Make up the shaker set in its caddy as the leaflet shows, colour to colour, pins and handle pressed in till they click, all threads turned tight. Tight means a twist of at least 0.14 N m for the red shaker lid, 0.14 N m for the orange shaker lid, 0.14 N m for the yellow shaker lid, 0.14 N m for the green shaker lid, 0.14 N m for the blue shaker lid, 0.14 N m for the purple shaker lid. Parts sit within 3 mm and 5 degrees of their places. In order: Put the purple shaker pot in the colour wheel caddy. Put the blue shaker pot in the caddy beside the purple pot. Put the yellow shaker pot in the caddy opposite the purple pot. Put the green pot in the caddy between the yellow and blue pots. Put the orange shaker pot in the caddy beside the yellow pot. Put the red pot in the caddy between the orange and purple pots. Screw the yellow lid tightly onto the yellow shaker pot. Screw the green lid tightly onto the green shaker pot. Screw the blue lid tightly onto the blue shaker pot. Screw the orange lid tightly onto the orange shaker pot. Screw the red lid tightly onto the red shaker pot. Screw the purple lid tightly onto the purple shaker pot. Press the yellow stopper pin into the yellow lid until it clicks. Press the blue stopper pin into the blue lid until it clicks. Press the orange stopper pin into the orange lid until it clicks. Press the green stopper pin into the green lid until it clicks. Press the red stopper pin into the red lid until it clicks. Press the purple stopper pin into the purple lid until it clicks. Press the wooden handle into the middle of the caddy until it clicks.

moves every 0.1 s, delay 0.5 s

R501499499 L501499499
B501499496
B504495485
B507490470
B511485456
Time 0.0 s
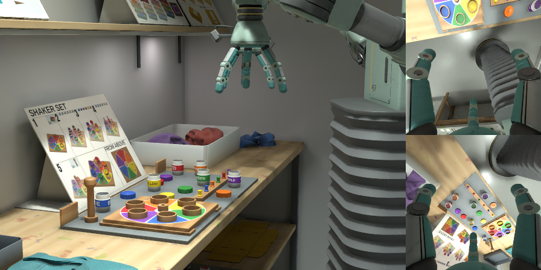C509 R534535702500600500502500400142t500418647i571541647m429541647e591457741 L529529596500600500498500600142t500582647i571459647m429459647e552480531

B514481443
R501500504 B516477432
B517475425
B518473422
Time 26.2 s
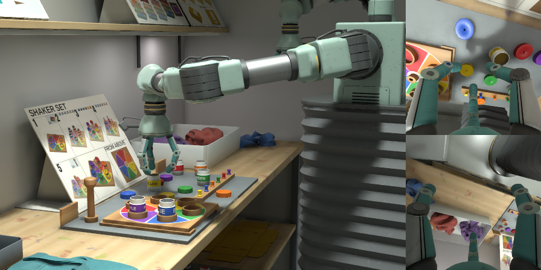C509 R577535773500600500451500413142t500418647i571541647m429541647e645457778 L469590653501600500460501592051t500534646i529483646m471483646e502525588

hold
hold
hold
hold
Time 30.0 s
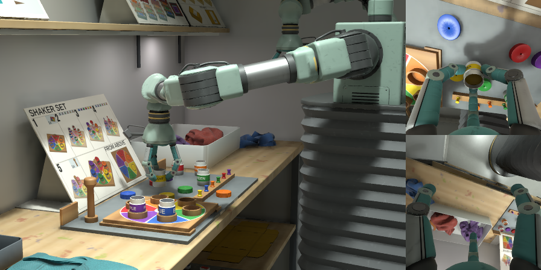C509 R577535774500600500451500413142t500418647i571541647m429541647e645457778 L472595654499600500461500592032t500524646i520488646m479488645e502529592

L522499458
L516503471
L509505483
L505504492
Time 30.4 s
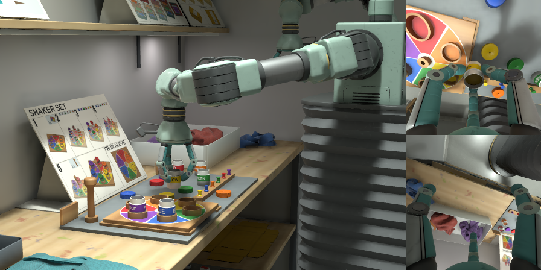C509 R577535773500600500450500413142t500418647i571541647m429541647e645457778 L484591630499600500461499592032t500524646i520488646m479488645e510525568

L502502497
hold
hold
hold
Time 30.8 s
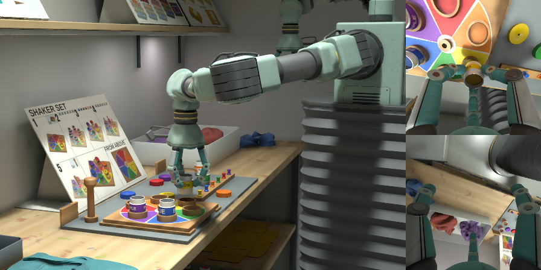C509 R577535773500600500450500413142t500418647i571541647m429541647e645457778 L491591616499600500461499592032t500524646i520488646m479488645e519522553

hold
hold
L501499501
hold
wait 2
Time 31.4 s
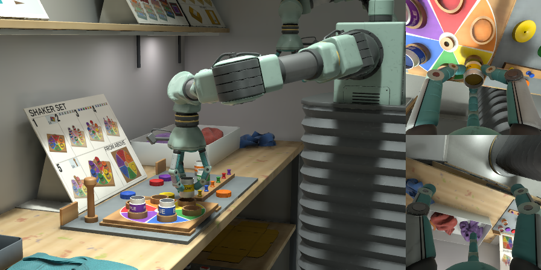C509 R577535773500600500451500413142t500418647i571541647m429541647e645457778 L492592615500600500461500592032t500524646i520488646m479488645e521522551

L501498500
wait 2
L501500500
L501502500
L501505500
L501505500
L501506500
L501505499
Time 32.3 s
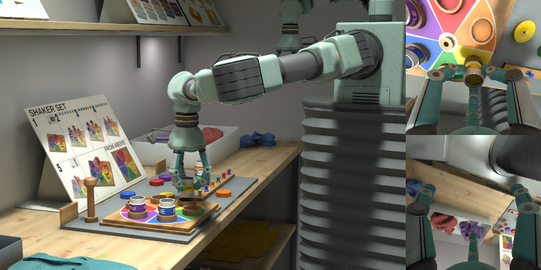C509 R577535773500600500451500413142t500418647i571541647m429541647e645457778 L492592615500600500461500592032t500524646i520488646m479488645e520522552

L501506499
L501505499i484511492
L501505500
L501505500
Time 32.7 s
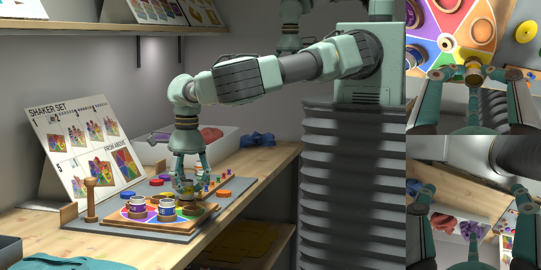C509 R577535773500600500451500413142t500418647i571541647m429541647e645457778 L492594615500600500461500592032t500524646i520488646m479488645e520522552

L501505500
L501505500
L501504500
hold
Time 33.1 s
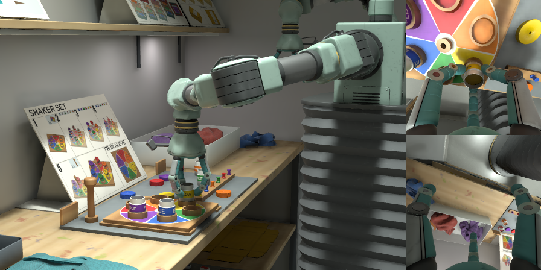C509 R577535773500600500451500413142t500418647i571541647m429541647e645457778 L492596615500600500461500592032t500524646i520488646m479488645e520523552

L501499500
hold
hold
hold
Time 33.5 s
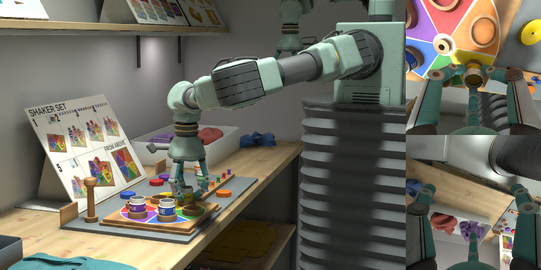C509 R577535773500600500451500413142t500418647i571541647m429541647e645457778 L491598615500600500461500592032t500524646i520488646m479488645e520524552

hold
hold
Li484510492m516510492
Lt500494498i492505497m508505497
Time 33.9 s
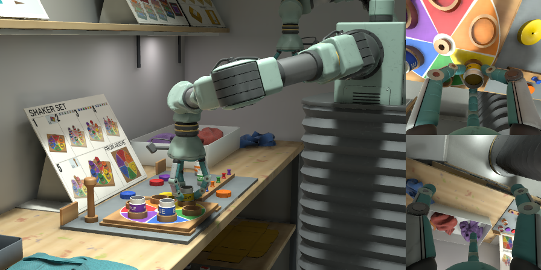C509 R577535773500600500451500413142t500418647i571541647m429541647e645457778 L491598615500600500461500592032t500524646i520488646m479488645e520524552

L501499500500498500500t500501500i500500501m500500501
Lt500502500i501499500m499499500
L501497500t500503500i502499500m498499500
L501490500t500503500i503498499m497498499
L502480502t500506500i506496500m494497500
L503469509500498500500i506497500
L504462519500496500500m496498501
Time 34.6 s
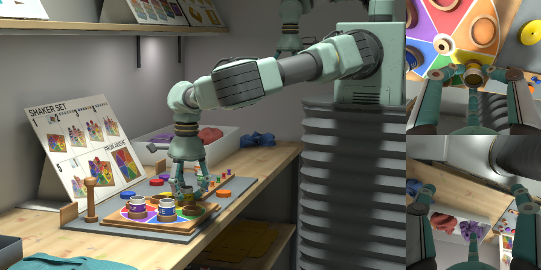C509 R577535773500600500451500413142t500418647i571541647m429541647e645457778 L491598615500600500460500592035t500526646i522488647m478487646e520524552

L507464536500492500500t500502500i502499500
L509473551500490500500m498499500
L511485564500488500500m499500500
L512495569500488500500m499500500
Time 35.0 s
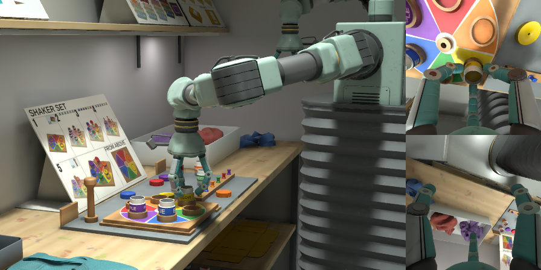C509 R577535773500600500451500413142t500418647i571541647m429541647e645457778 L492594616500600500459500591045t500531646i526485646m474485646e520523552

L513503571500487499500
L513508571500487500500
L513511570500487500500
L512512569500488500500
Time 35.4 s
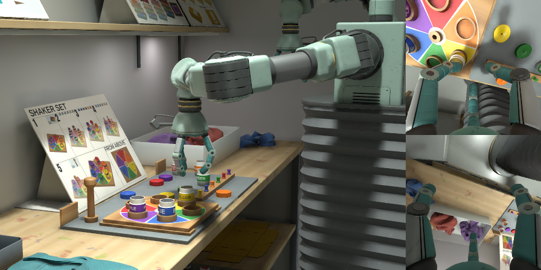C509 R577535773500600500450500413142t500418647i571541647m429541647e645457778 L494584628500600500451500587051t500534646i529483646m471483646e515522558

L512512563500488500500
L511511556500488500500
L508510544500488501500
L506508533501489501500
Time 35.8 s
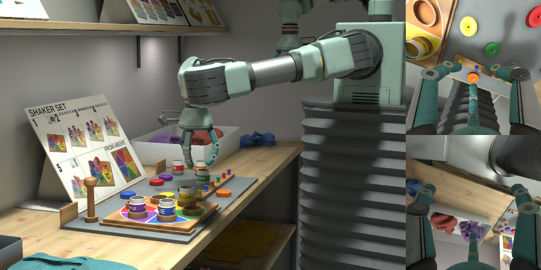C509 R577535773500600500451500413142t500418647i571541647m429541647e645457778 L497585653500600500438500579051t500534646i529483646m471483646e505526580

L504506521501491501500
L503504511501494500500
L502502504
hold
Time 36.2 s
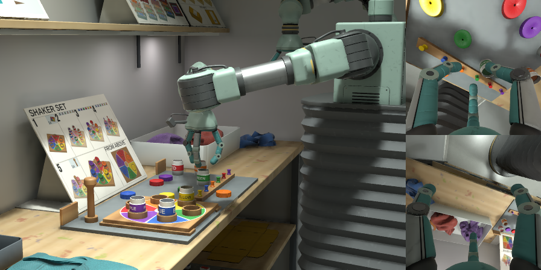C509 R577535774500600500451500413142t500418647i571541647m429541647e645457778 L501589674501600499427501569051t500534646i529483646m471483646e501532602

hold
L500499499
hold
L500500499500499500500
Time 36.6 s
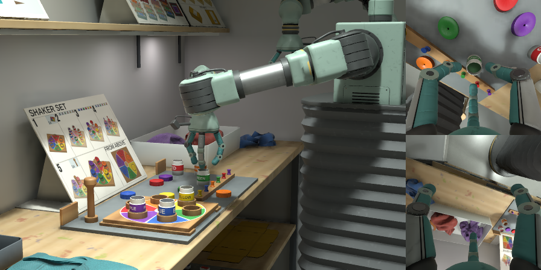C509 R577535774500600500451500413142t500418647i571541647m429541647e645457778 L502592682500600500421500561051t500534646i529483646m471483646e501535611

L500506499
L500514499
L500520498
L501522498
L501519498
L501513499
hold
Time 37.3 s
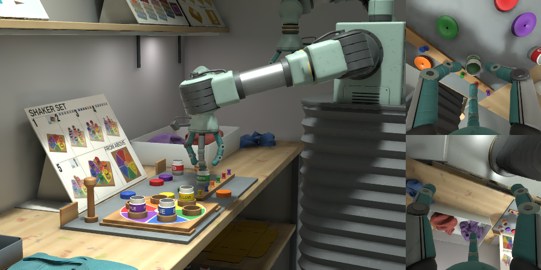C509 R577535774500600500450500413142t500418647i571541647m429541647e645457778 L502592682500600500420500560051t500534646i529483646m471483646e502535612

hold
L500499499
hold
hold
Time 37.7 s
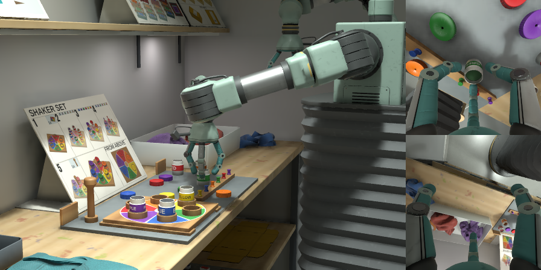C509 R577535774500600500451500413142t500418647i571541647m429541647e645457778 L502600682500600500420501560051t500534646i529483646m471483646e503540612

hold
hold
hold
L500499498
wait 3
Lt500497500i497502500m503502500
Lt500489500i490506500m510506500
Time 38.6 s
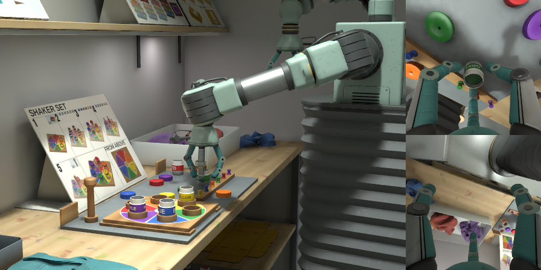C509 R577535774500600500451500413142t500418647i571541647m429541647e645457778 L502602682500600500420500560051t500534646i529483646m471483646e503541612

hold
Lt500498500i497502499m504502499
Lt500495497i492504496m508505496
Lt500491496i488507494m513508494
L501498499m512507495
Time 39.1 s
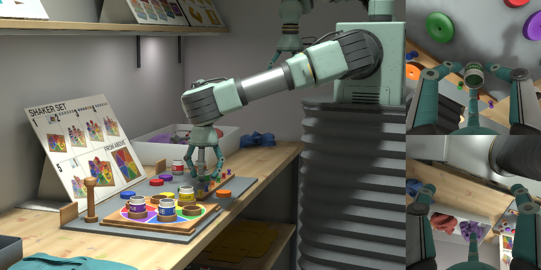C509 R577535774500600500451500413142t500418647i571541647m429541647e645457778 L502602682500600500420500560048t500532646i528484646m472484646e503541612

L501491496t500491497
L500484491
L498475475t500490497m512507495
L497472457i488507495
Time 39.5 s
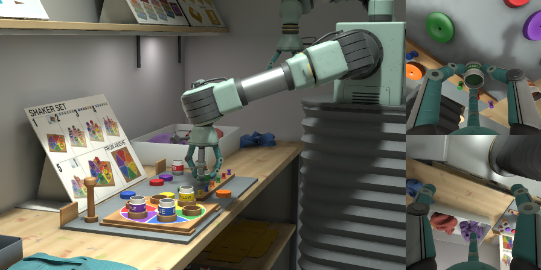C509 R577535774500600500451500413142t500418647i571541647m429541647e645457778 L502602682500600500420500560034t500525646i521488645m478488646e503541612

L496472440t500490496m513508494
L495475431i487507495
L495478427t500488495i485508493m515509493
L495480426t500487495i484509493m516510492
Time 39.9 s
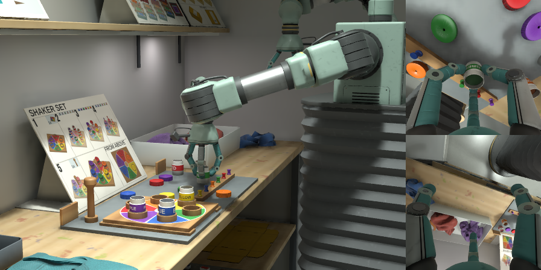C509 R577535774500600500451500413142t500418647i571541647m429541647e645457778 L502599681500600500420500560033t500525645i521488645m479488646e503539611

L495482426
L495483426
L495484426
L495485426
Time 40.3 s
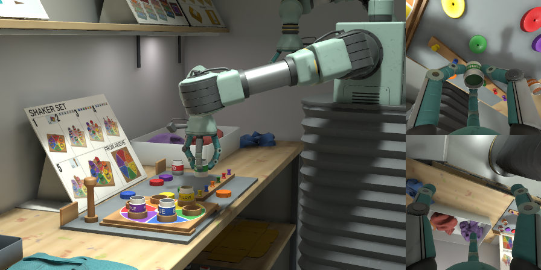C509 R577535773500600500451500413142t500418647i571541647m429541647e645457778 L500590661500600500420500560033t500525646i521488645m479488646e503533594

L495490425
L495496426
L495507433
L496516444
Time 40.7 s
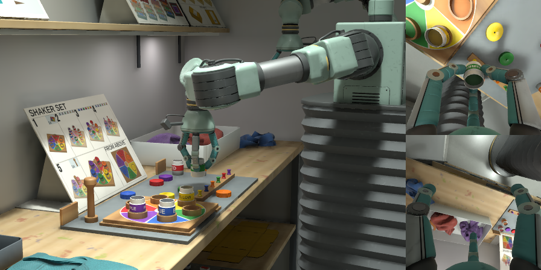C509 R577535773500600500451500413142t500418647i571541647m429541647e645457778 L498584636500600500420500560032t500524646i520488646m479488646e509526569

L498523462
L499525477
L500520490
L501513496
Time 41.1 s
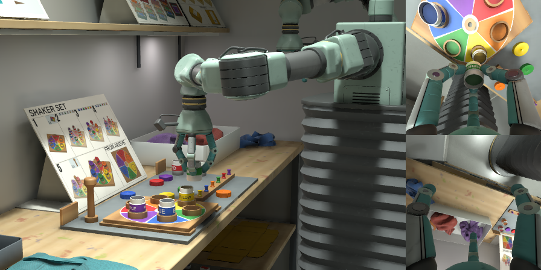C509 R577535773500600500451500413142t500418647i571541647m429541647e645457778 L496581610500600500420500560032t500524646i520488646m479488646e523519548

L501506499
hold
hold
hold
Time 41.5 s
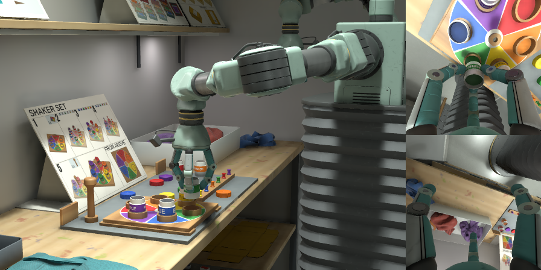C509 R577535773500600500450500413142t500418647i571541647m429541647e645457778 L495589597501600500420501560032t500524646i520488646m479488646e532516539

Lt500487494i485510492m516511492
hold
hold
L502498501
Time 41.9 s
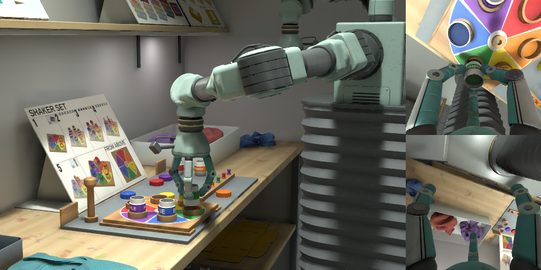C509 R577535773500600500451500413142t500418647i571541647m429541647e645457778 L495592596500600500420500560032t500524646i520488646m479488646e533517539

hold
hold
hold
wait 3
L501500500
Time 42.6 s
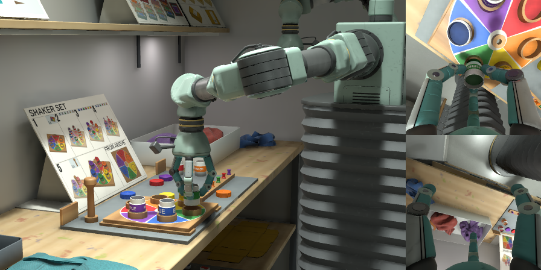C509 R577535773500600500451500413142t500418647i571541647m429541647e645457778 L495592597500600500420500560032t500525645i520489645m479488646e532517539

L501502500
L501504500
L501505500
L501506500
L501506500
L501505500
L501505500
L501505500
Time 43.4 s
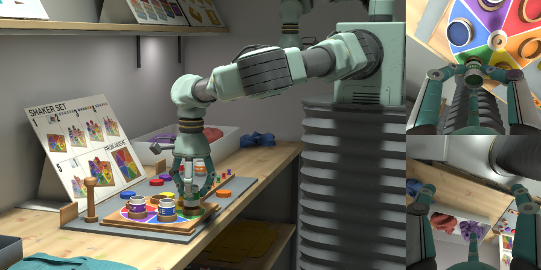C509 R577535773500600500451500413142t500418647i571541647m429541647e645457778 L495593597500600500420500560032t500525645i520489645m479488646e532517539

L501505500
L501505500
L501505500
L501504500
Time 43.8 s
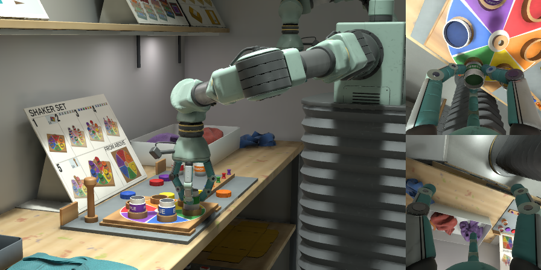C509 R577535773500600500451500413142t500418647i571541647m429541647e645457778 L495595597500600500420500560032t500525645i520489645m479488646e532518540

L501502500
hold
L501499500
Li486511493
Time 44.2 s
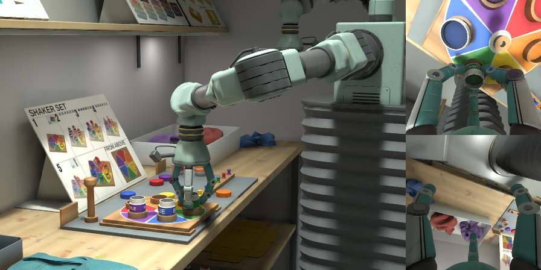C509 R577535773500600500451500413142t500418647i571541647m429541647e645457778 L495598597500600500420500560032t500525645i520489645m479488646e532519540

hold
hold
hold
hold
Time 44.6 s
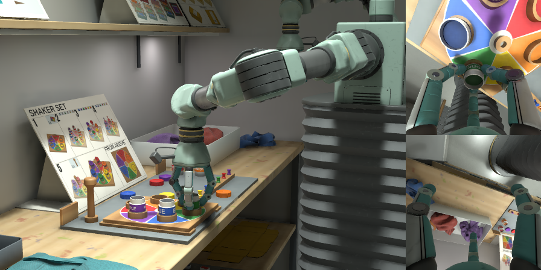C509 R577535773500600500450500413142t500418647i571541647m429541647e645457778 L495598597500600500420500560032t500524645i520489645m479488645e532519540

L501499500500502501500t500491497i490507496m510507496
L501498500t500498499i498502499m502502499
L501498500500502500500t500501500i501500500m499500500
L501496500t500502500i502499500m498499500
L501489500t500503500i503498500m497498500
L501478502t500505500i505497500m495497500
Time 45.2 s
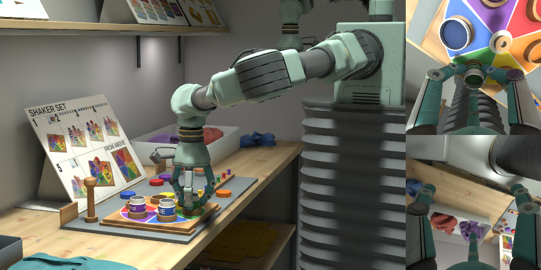C509 R577535773500600500451500413142t500418647i571541647m429541647e645457778 L495598597500600500420500560032t500525645i521489645m479488646e532519540

L502463508500501500500t500505500i506496500m495496500
L502453518500502500500t500504501
L503453534500503500500i503498501m497498501
L503461549500503500500
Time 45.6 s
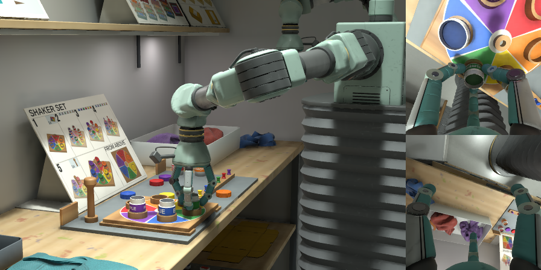C509 R577535773500600500451500413142t500418647i571541647m429541647e645457778 L495598597500600500421500562036t500527646i523488646m477488646e532519540

L504476564500504500500t500501500
L504488574500504500500i500499500
L505500579500505500500
L505506581500504500500
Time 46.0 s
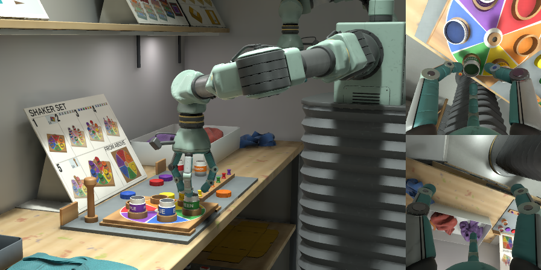C509 R577535773500600500451500413142t500418647i571541647m429541647e645457778 L495588599500600500422500562048t500532646i528485646m472484646e532517540

L505510580500504500500
L505510580500504500500
L505511579500504500500
L505511580501504501500
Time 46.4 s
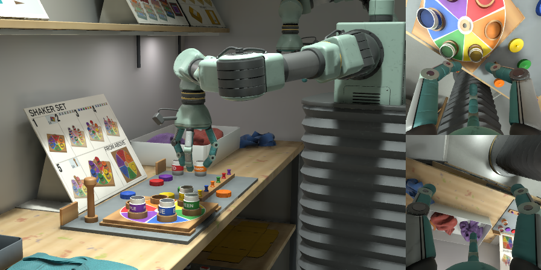C509 R577535773500600500450500413142t500418647i571541647m429541647e645457778 L496578619500600500425500566052t500534646i530483647m471483647e520520552

L504512580501504501500
L504511580501505501500
L504511579501504500500
L505511578501504500500
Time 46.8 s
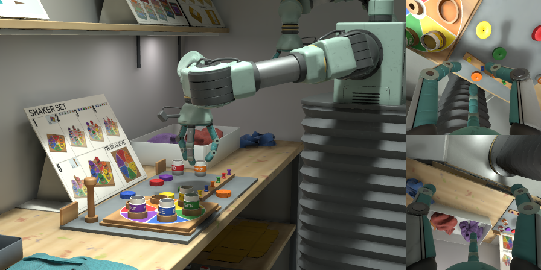C509 R577535773500600500451500413142t500418647i571541647m429541647e645457778 L497581646500600500428501569052t500534646i529483647m471483647e506527577

L505511574501504501500
L504510568501505501500
L503507556501504501500
L502505543501504501500
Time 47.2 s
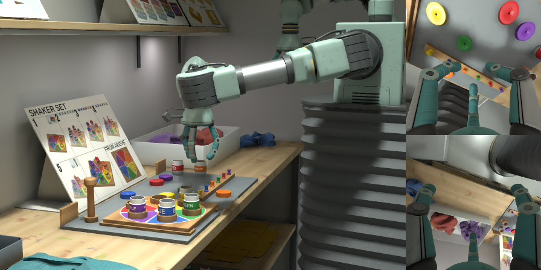C509 R577535774500600500451500413142t500418647i571541647m429541647e645457778 L498585674500600500432500573052t500534646i529483647m471483647e501530604

L502503527
L501502515
L501500506501501500500
hold
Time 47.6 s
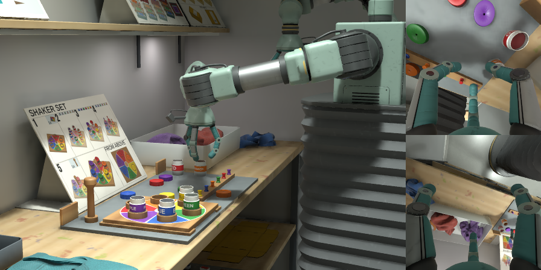C509 R577535774500600500451500413142t500418647i571541647m429541647e645457778 L499590700500600500435500576052t500534646i529483647m471483647e503532630

hold
L501499499500500500500
hold
hold
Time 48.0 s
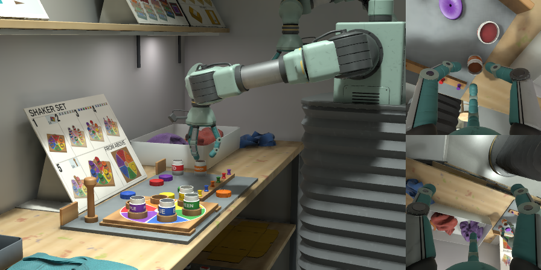C509 R577535774500600500451500413142t500418647i571541647m429541647e645457778 L500591713500600500438500579052t500534646i529483647m471483647e507532642

hold
hold
L500498497
L499498497
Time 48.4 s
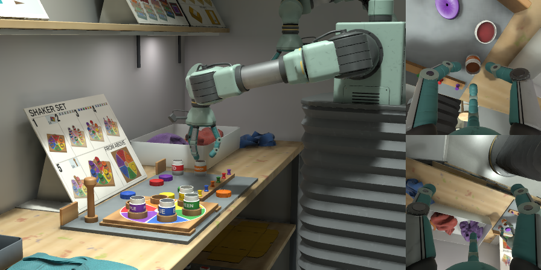C509 R577535774500600500451500413142t500418647i571541647m429541647e645457778 L500592714500600500439500579052t500534646i529483647m471483647e507532643

hold
L500499498
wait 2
L501506498
L500514498
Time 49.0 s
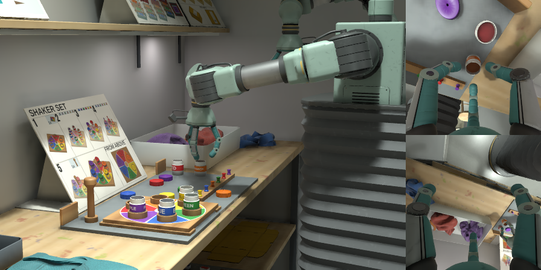C509 R577535774500600500451500413142t500418647i571541647m429541647e645457778 L500592713500600500439500579052t500534646i529483647m471483647e507532643

L500521498
L500523499
L501518499
L501513499
L501506499
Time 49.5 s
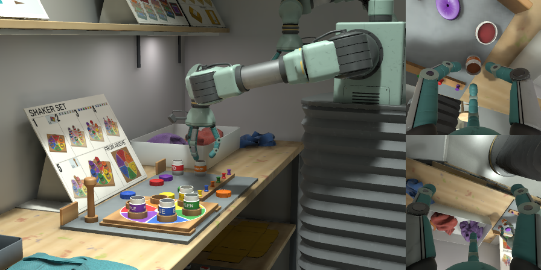C509 R577535774500600500451500413142t500418647i571541647m429541647e645457778 L500593713500600500439500579052t500534646i529483647m471483647e507532643

hold
hold
hold
Lt500496500i496502500m504502500
